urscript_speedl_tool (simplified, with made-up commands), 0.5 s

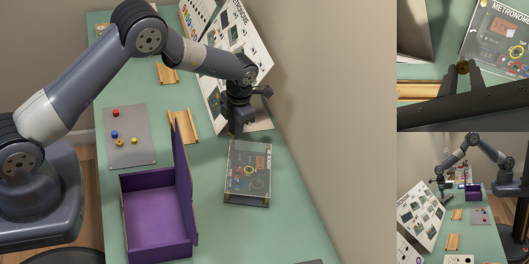R 130 959 942, 1 100 -1, 49 -1 -87, 22. Base. Camera 1054, 2 71 70, 100 -3 0

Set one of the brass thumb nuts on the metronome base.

speedl(in_tool([-0.002, -0.002, 0.034, 0.02, 0.00, 0.00]), a=5)
rq_move(255)
set_base([0.000, 0.000, 0.000])
